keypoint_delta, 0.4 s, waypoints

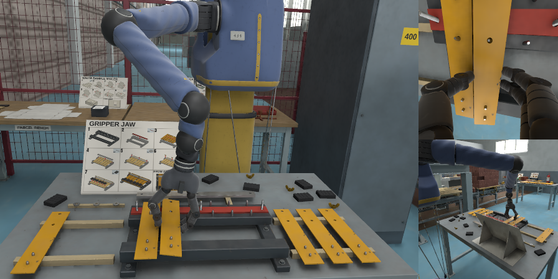R -88 533 859, -17 98 -2, 98 17 11, 53, tips 0 -40 176, 15 36 178, -15 36 178. Base. Camera 607, 1 30 95, 100 -5 0

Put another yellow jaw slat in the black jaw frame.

R500498500492499499509502501t500496500i500505500m500505500 B500500500
